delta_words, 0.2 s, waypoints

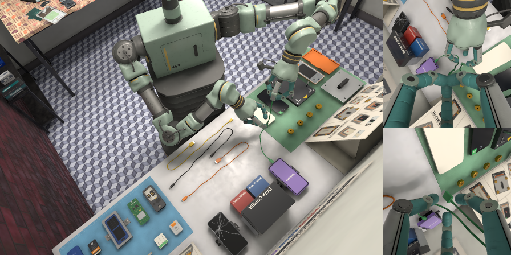R 177 982 545, 65 74 -18, 74 -67 -9, 32, tips 0 -24 147, 21 12 147, -21 12 146. L 203 827 554, -28 87 -41, -52 22 83, 0, tips 0 6 134, 5 -4 135, -7 -5 134. Base. Camera 1873, -11 87 48, 99 12 0

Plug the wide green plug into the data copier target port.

R right 18 down 6 near 4 tipaway 0t500500500i500500500m500500500 L right 0 open 3t500487490i485509485m516510485 B500500500
